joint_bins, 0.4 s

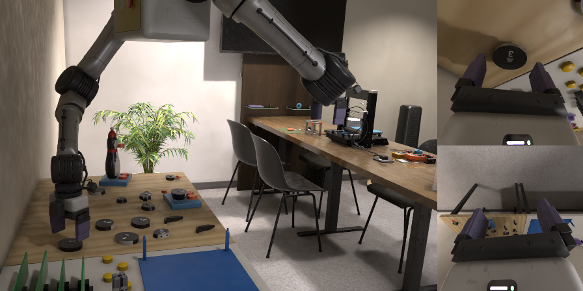R joints 46 20 -56 87 48 -100 51, 536 -103 1136, 0 0 -100, 0 -100 0, 94. L joints -38 4 -77 63 -44 -58 -46, -254 -28 846, 1 0 -100, 55 -84 0, 83. Torso joints 653. Base. Camera -377 -1110 1323, 45 87 -22, 89 -45 4

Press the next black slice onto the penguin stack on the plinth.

128 128 128 128 128 128 128 255 131 123 130 116 128 134 135 224 128 128 128 128
